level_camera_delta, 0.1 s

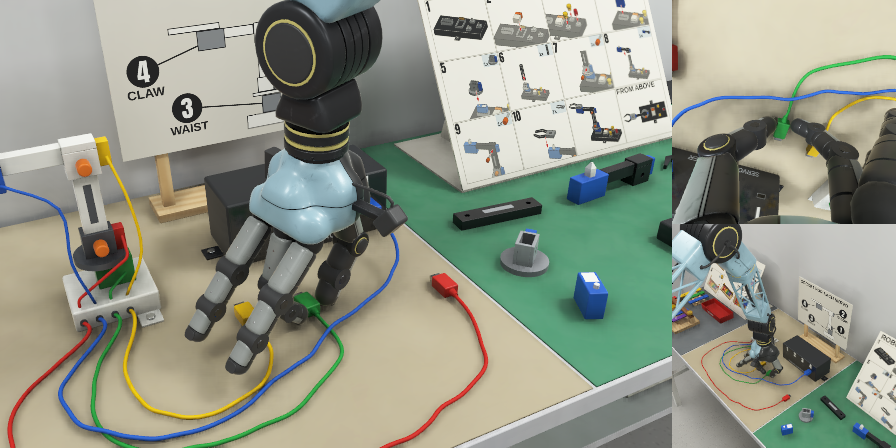R -34 441 612, -6 100 6, -68 0 -73, 19, tips 0 -23 176, 30 125 157, 0 19 178, -30 125 157. Camera 465, -1 50 87, 100 2 0

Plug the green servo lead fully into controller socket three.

R500500500500500500483t500505500i500500500m500495500r500500500
